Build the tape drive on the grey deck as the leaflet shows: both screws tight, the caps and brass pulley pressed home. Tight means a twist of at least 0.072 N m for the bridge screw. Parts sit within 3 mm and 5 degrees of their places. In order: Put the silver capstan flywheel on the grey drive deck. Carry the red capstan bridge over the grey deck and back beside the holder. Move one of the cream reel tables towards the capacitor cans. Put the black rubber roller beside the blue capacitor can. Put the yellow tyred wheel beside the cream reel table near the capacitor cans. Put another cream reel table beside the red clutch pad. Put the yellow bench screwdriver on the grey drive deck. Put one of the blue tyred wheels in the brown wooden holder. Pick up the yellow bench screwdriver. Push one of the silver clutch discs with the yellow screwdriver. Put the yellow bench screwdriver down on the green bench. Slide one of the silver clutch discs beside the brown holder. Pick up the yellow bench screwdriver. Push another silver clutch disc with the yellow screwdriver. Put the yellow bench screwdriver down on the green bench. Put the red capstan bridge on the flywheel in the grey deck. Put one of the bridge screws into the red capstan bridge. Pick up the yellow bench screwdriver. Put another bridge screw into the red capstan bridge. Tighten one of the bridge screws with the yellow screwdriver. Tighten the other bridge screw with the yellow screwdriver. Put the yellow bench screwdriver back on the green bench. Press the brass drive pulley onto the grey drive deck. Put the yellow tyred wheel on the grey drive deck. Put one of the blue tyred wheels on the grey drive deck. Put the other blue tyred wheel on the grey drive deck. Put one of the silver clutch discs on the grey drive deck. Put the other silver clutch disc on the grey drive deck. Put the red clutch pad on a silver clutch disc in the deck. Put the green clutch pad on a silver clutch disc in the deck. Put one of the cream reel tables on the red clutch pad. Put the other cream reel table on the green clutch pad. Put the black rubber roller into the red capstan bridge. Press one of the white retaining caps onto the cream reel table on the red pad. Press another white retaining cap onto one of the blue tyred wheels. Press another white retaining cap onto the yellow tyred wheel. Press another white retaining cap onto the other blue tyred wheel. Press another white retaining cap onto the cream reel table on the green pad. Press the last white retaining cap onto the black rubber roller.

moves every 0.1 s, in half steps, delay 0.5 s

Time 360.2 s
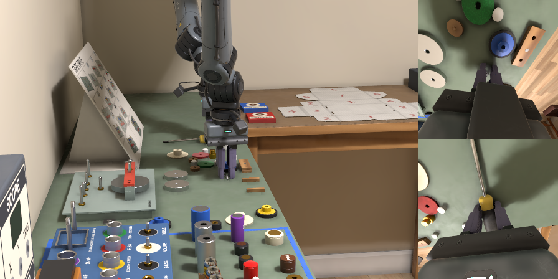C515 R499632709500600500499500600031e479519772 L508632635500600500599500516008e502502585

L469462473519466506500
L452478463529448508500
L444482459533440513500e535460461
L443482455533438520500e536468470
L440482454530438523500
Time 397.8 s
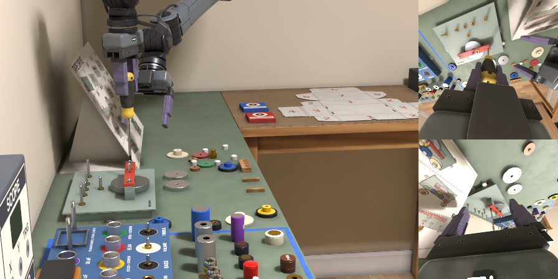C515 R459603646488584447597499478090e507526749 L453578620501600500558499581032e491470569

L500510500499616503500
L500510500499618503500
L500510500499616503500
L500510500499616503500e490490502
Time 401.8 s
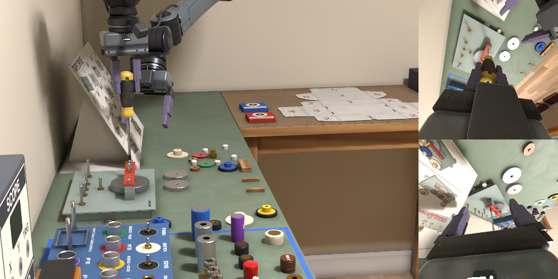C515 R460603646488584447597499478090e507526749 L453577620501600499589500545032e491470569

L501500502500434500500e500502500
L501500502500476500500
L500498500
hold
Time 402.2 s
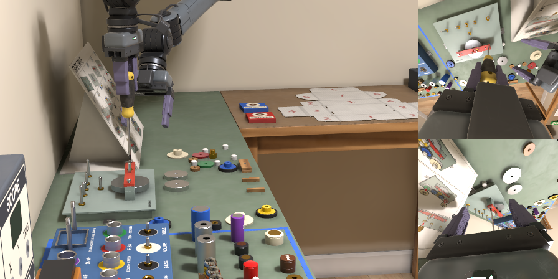C515 R460603646488584447597499478090e507526749 L454577620501600500522500598032e493472569

hold
L498504501500504500500
L499506498500514500500
L499508498500550500500
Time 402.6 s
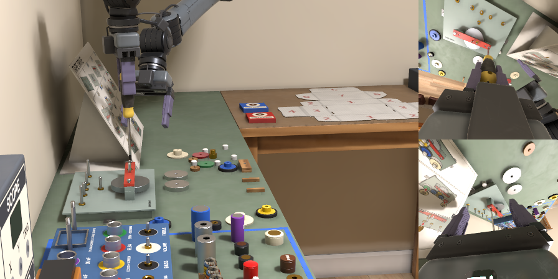C515 R460603646488584447597499478090e507526749 L454577620501600500470500595032e494473569

L499512498498588501500
L500510500498608501500
L502510499499614503500e490492502
L502510499499616503500e488490502
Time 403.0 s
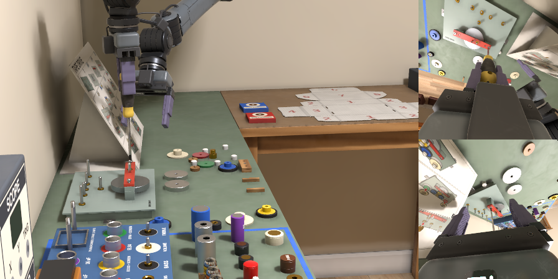C515 R460603646488584447597499478090e507526749 L453577620501600501473500596032e494473569

L501510497498616501500e490492502
L501510497498616501500e490492502
L501510497499616503500
L502510499499616503500
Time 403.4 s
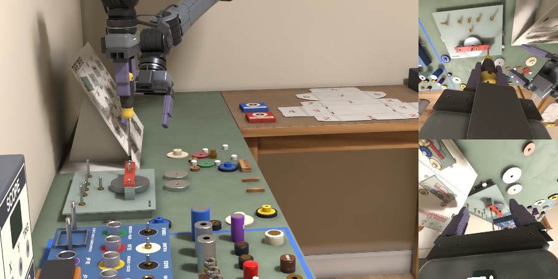C515 R459603646488584447597499478090e507526749 L453578620502600500529499596032e492472569

L500510500499616503500
L500510500499618503500e487492505
L500510500499618503500e486488503
L500510500499616503500
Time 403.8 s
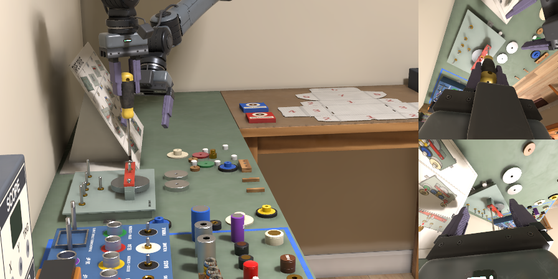C515 R459603646488584447597499478090e507526749 L453578620501600500596499528032e490469569

L501510502499616503500
L501510502499616503500
L503510501499616503500
L502510499499616503500e490488502
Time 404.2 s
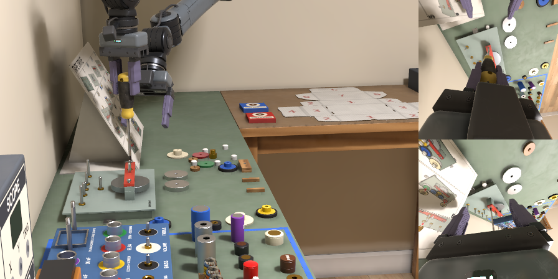C515 R460603646488584447597499478090e507526749 L453578620501600500582500443032e488466569

L502510499501616502500e486484503
L500510500501616502500
L501510502499616503500
L503510501499616503500
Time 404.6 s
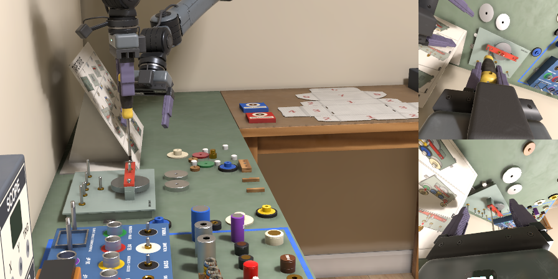C515 R460603646488584447597499478090e507526749 L453578620500600500508500400032e486464570

L502512499501608502500
L502510499501566502500e488492507
L503510501498524501500e491500505
Le497506503
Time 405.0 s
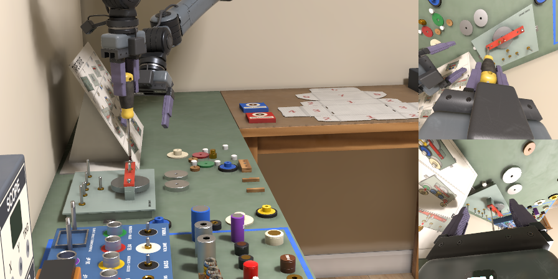C515 R459603646488584447597499478090e507526749 L453578620500600501436501424032e484461570

L502510499
hold
L502502499
L502496499501490502500
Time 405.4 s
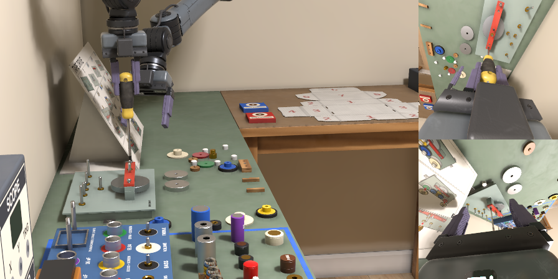C515 R460603646488584447597499478090e507526749 L453578620500600501401500485032e481459571

L500496500500450500500
L498498501500406500500
L500500500500388500500e509510496
L499500498500386500500
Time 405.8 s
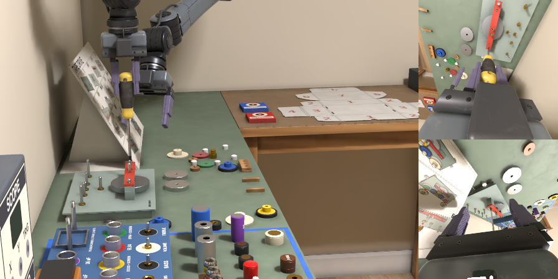C515 R459603646488584447597499478090e507526749 L453578620500600501401500488032e481459571

L499500498500386500500
L500500500500386500500
L500500500500386500500
L499500498500384500500e506508500
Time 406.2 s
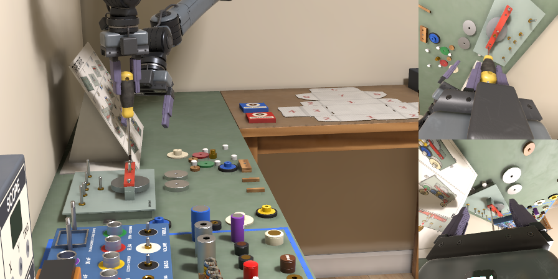C515 R459603646488584447597499478090e507526749 L453577620500600501413500451032e483460570

L499500498500384500500
L498500501500384500500
L502500499500384500500
L502500499498386501500e507508497
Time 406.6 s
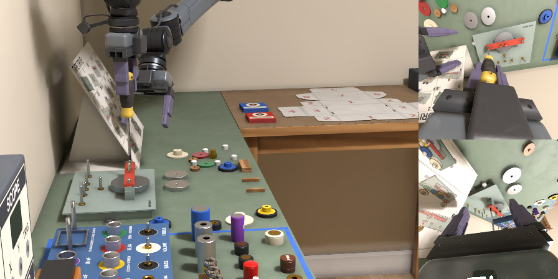C515 R460603646488584447597499478090e507526749 L453577620499600500492500400032e486464569

L500500500500386500500
L498500501500386500500
L500500500500384500500
L502500499500384500500e506508500
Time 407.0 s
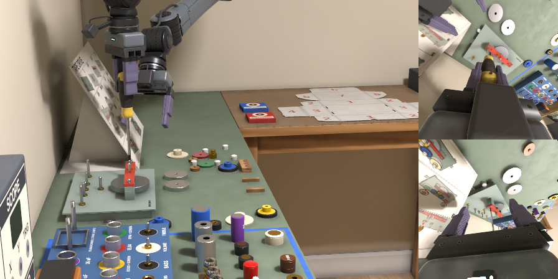C515 R460603646488584447597499478090e507526749 L453577620500600500565500424032e488465569

L502500499500384500500
L500500500500386500500
L500500500500386500500
L500500500500384500500e506506500
